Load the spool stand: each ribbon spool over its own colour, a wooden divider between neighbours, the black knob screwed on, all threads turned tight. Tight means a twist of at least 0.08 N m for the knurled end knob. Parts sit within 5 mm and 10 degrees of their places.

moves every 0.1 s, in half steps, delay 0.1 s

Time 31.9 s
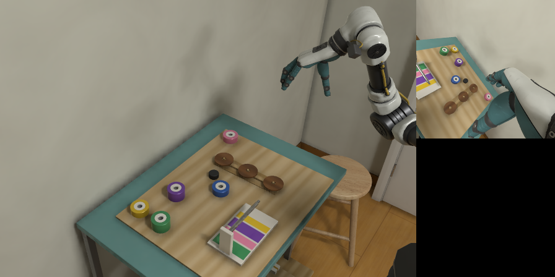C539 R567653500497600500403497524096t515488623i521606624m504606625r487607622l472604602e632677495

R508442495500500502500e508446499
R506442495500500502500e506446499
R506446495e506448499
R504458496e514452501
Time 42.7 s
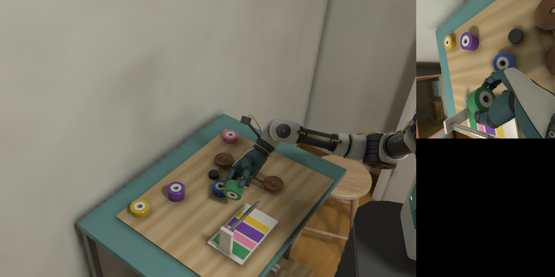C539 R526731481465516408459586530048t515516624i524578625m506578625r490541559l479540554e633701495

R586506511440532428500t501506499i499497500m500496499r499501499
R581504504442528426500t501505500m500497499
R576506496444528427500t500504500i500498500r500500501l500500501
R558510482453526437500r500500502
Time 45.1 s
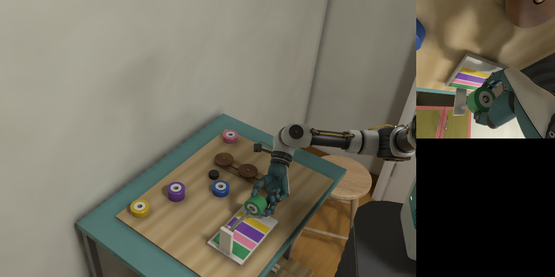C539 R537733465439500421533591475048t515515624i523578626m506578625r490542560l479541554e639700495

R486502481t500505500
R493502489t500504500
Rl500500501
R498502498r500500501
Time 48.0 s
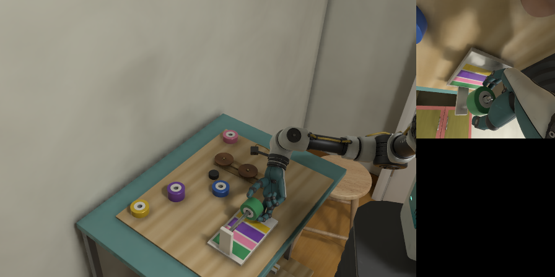C539 R535733463439500421533591475069t515505624i524588625m506589625r490541565l478540559e637704491

R524498534502494500500t500499500
R519490542513486511500l500500501
R510484553531472529500
R500480558545460548500
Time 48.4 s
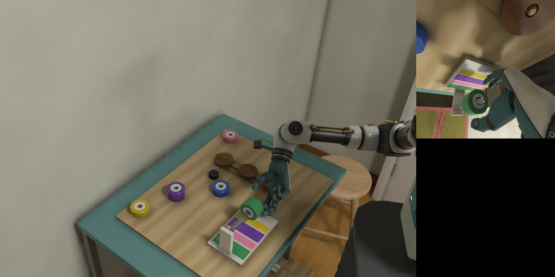C539 R540732470443501418531593479076t515501624i524592625m506592625r490540566l479539559e639697498

R492484559554454559500
R490490557557452562500
R488494554559450560500
R487496552558448558500
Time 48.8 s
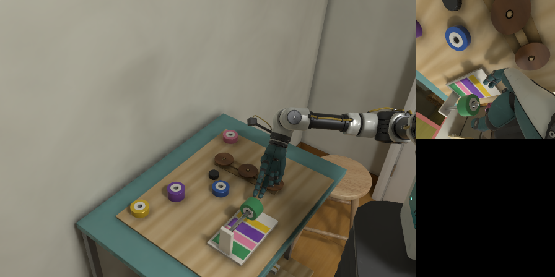C539 R540729482467516407494598519076t515501624i524592625m506592625r490540566l478539560e638690503

R487498552560446556500
R487500550560444552500
R487500548561442548500
R487498546561440546500
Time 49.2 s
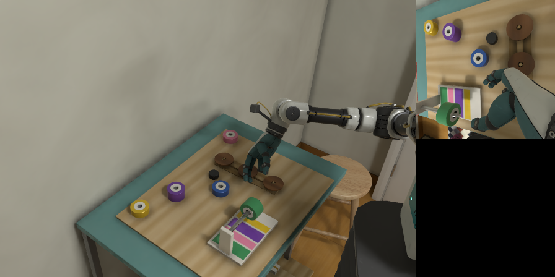C539 R539729493491547412445571544076t515501624i524592625m506592625r490541566l478539560e637688505

R489498545561438542500
R490498543562436540500
R492500541564434536500
R492504539564434532500
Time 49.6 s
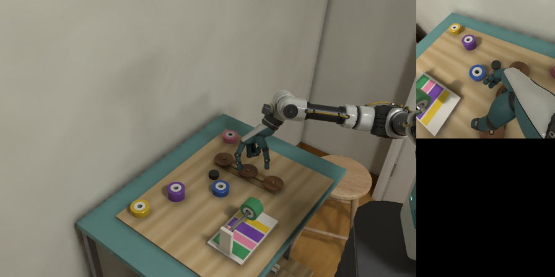C539 R537730504505580440411531533076t515501624i524592625m506592625r490541566l478539560e636687506

R492508539565434527500
R494518537561438524500
R495530531552446519500
R498540520533464513500
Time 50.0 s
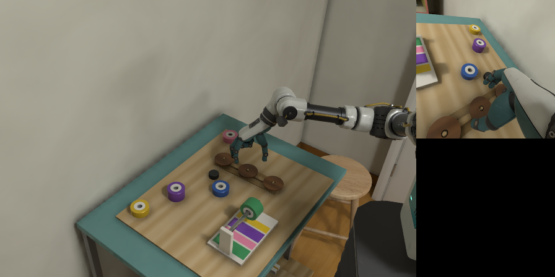C539 R536732515504599484400504495076t515501624i524592625m506592625r490541566l478539560e635689505

R499540508517482506500
R500530500
R498516498
hold
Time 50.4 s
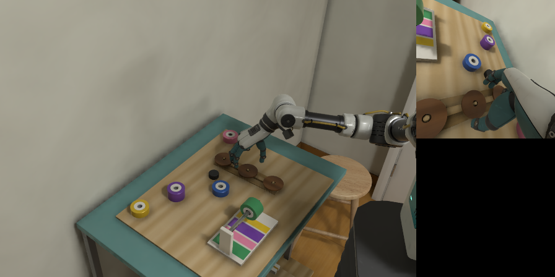C539 R535739518500600500402500479076t515501624i524592625m506592625r490541566l478539560e635693502

hold
hold
R500510498
R502522498
R502532498
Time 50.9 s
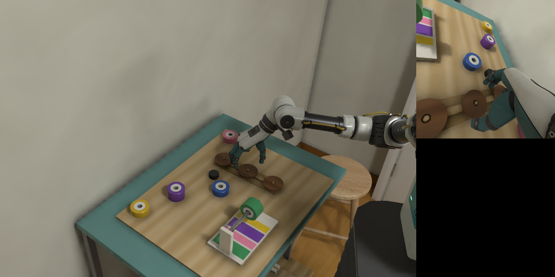C539 R535740518500600500402500479076t515501624i524592625m506592625r490541566l478539560e634694501

R500536498
R498530498
R498524498t500505500i500494500m500495500
R500514498
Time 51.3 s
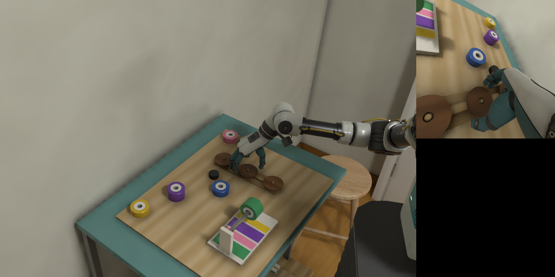C539 R536746518500600500402500479076t515501624i524592625m506592625r490541566l478539560e634698498

R500508498t500505500i500494500m500495500
Rt500505500i500495500m500495500
Rt500505500
Rt500502500i500498500m500499500
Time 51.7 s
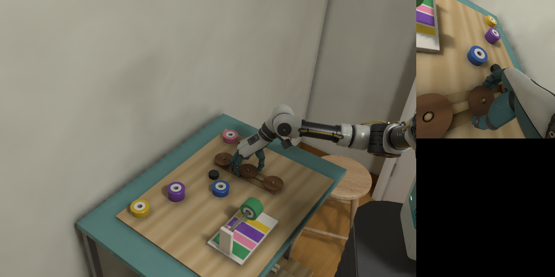C539 R536748518500600500402500479064t515506624i524585625m506586625r490541566l478539560e633699497

Rt500507500i499496500m500498499r500500498l501500498
Rt501512500i499494500m500496499r500500497
Rt501513500i499493500m500495499r500500497l501500497
Rt501514499i500492500m500494499r500500497
